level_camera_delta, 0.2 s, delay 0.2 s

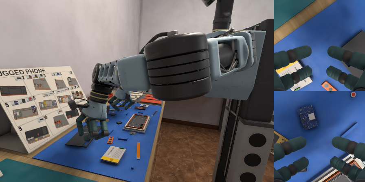R -76 282 795, -15 97 20, 80 0 61, 33, tips 19 -25 109, 19 25 109, -19 24 110, -19 -25 109. L -146 271 451, -20 96 -18, -67 0 74, 20, tips 19 18 109, 19 -18 109, -19 -19 109, -19 19 109. Base. Camera 326, 1 21 98, 100 -6 0

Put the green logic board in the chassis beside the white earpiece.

R427510599500422501499t500500500i500500500m500500500r500500500 L500500500500500500499t500500500i500500500m500500500r500500500 B500500500
